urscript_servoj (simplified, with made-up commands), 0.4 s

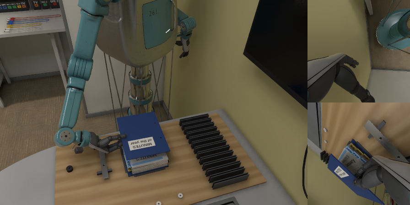R joints -7 20 44 53 83 -97 56, 263 -392 871, 55 80 24, 14 20 -97, 0, tips 14 39 125, 21 53 125, 3 53 126. L joints -46 22 -4 133 1 -103 24, 15 318 888, -80 14 -59, -60 -29 74, 96, tips 15 12 123, 21 -106 124, 4 -106 125. Torso joints 456. Base. Camera 728 -795 1592, -47 59 -66, 77 63 2
right: servoj([-0.1284, 0.3440, 0.7767, 0.9211, 1.4539, -1.6851, 0.9722])
right: rq_move(255)
right: set_thumb([0.014, 0.039, 0.125])
right: set_index([0.021, 0.053, 0.125])
right: set_middle([0.003, 0.053, 0.126])
left: servoj([-0.8015, 0.3856, -0.0613, 2.3291, 0.0123, -1.8038, 0.4145])
left: rq_move(0)
left: set_thumb([0.015, 0.012, 0.123])
left: set_index([0.021, -0.106, 0.124])
left: set_middle([0.004, -0.106, 0.125])
set_torso([0.456])
set_base([0.000, 0.000, 0.0000])

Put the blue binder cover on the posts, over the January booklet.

right: servoj([-0.1378, 0.3297, 0.7745, 0.9423, 1.4288, -1.6367, 0.9766])
right: set_thumb([0.015, 0.057, 0.118])
right: set_index([0.020, 0.045, 0.121])
right: set_middle([0.004, 0.048, 0.123])
set_base([0.000, 0.000, 0.0001])
